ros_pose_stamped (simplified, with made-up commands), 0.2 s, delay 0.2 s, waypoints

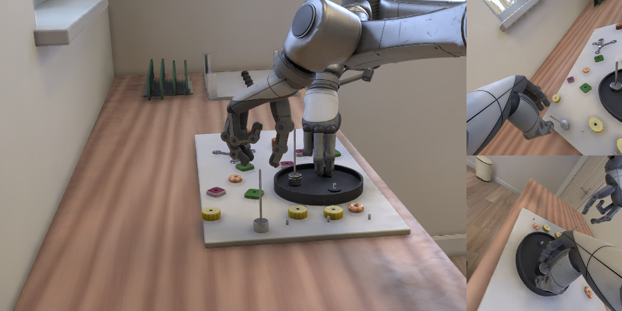R 562 -81 43, 0 -3 -100, 33 94 -2, 28, tips 15 28 134, 26 73 135, 7 73 135, -11 44 69. L 714 125 141, -1 0 -100, -87 50 1, 32, tips 15 -27 134, 26 -75 136, 7 -74 135, -11 -44 71. Base. Camera 824 1085 473, -7 -94 -32, -100 8 -3
right_pose: {position: {x: 0.5620, y: -0.0811, z: 0.0430}, orientation: {x: 0.166, y: 0.986, z: -0.012, w: 0.002}}
right_gripper: {position: 0.0282}
right_thumb: {thumb_x: 0.0149, thumb_y: 0.0283, thumb_z: 0.1340}
right_index: {index_x: 0.0258, index_y: 0.0726, index_z: 0.1352}
right_middle: {middle_x: 0.0070, middle_y: 0.0728, middle_z: 0.1351}
right_ring: {ring_x: -0.0108, ring_y: 0.0443, ring_z: 0.0694}
left_pose: {position: {x: 0.7144, y: 0.1255, z: 0.1412}, orientation: {x: 0.499, y: -0.866, z: -0.002, w: 0.003}}
left_gripper: {position: 0.0316}
left_thumb: {thumb_x: 0.0147, thumb_y: -0.0267, thumb_z: 0.1338}
left_index: {index_x: 0.0259, index_y: -0.0746, index_z: 0.1356}
left_middle: {middle_x: 0.0068, middle_y: -0.0743, middle_z: 0.1350}
left_ring: {ring_x: -0.0106, ring_y: -0.0435, ring_z: 0.0713}
base: {forward: 0.0000, left: 0.0000, turn_left: 0.000}

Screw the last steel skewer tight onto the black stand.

right_pose: {position: {x: 0.5641, y: -0.0793, z: 0.0430}, orientation: {x: -0.239, y: 0.971, z: -0.005, w: 0.001}}
right_gripper: {position: 0.0284}
right_thumb: {thumb_x: 0.0154, thumb_y: 0.0281, thumb_z: 0.1340}
right_index: {index_x: 0.0258, index_y: 0.0711, index_z: 0.1352}
right_middle: {middle_x: 0.0072, middle_y: 0.0730, middle_z: 0.1350}
right_ring: {ring_x: -0.0108, ring_y: 0.0432, ring_z: 0.0708}
left_pose: {position: {x: 0.7146, y: 0.1263, z: 0.1409}, orientation: {x: 0.499, y: -0.866, z: -0.002, w: 0.003}}
left_gripper: {position: 0.0323}
left_thumb: {thumb_x: 0.0147, thumb_y: -0.0270, thumb_z: 0.1338}
left_index: {index_x: 0.0252, index_y: -0.0751, index_z: 0.1348}
left_middle: {middle_x: 0.0061, middle_y: -0.0750, middle_z: 0.1351}
left_ring: {ring_x: -0.0106, ring_y: -0.0435, ring_z: 0.0714}
base: {forward: 0.0000, left: -0.0001, turn_left: -0.001}
